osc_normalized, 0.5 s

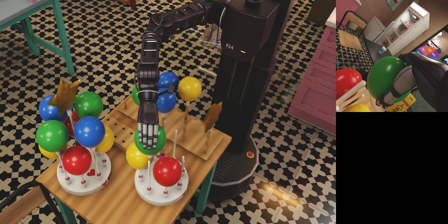R 725 -16 372, 32 15 -94, 72 61 34, 81, tips 13 -11 102, 18 93 101, 3 91 105, -10 88 103, -24 87 86. Base. Camera 1254 356 1204, -58 -35 -74, -55 83 4

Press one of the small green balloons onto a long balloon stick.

[-0.003, 0.001, -0.059, -0.002, 0.001, -0.043, -0.97, 0.004, -0.009, -0.003, 0.000, 0.000, 0.000, 0.001, -0.010, 0.004, 0.000, 0.000, 0.000, 0.000, 0.000, 0.000, 0.000, 0.000, 0.000]
